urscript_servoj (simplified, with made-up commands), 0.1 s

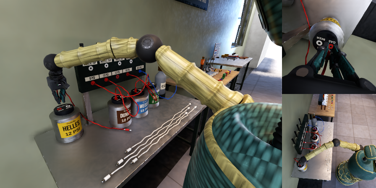R joints 123 -10 43 53 -42 -64 39, 949 195 292, 29 2 -96, -10 100 -1, 14. Torso joints 501. Base. Camera 81 315 638, 69 -60 -39, -66 -75 0
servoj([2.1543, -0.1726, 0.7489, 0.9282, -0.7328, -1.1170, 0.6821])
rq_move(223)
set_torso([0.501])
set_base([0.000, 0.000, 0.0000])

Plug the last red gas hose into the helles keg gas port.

servoj([2.1398, -0.1804, 0.7439, 0.8988, -0.7334, -1.1201, 0.6716])
rq_move(254)
set_base([0.000, 0.000, 0.0002])
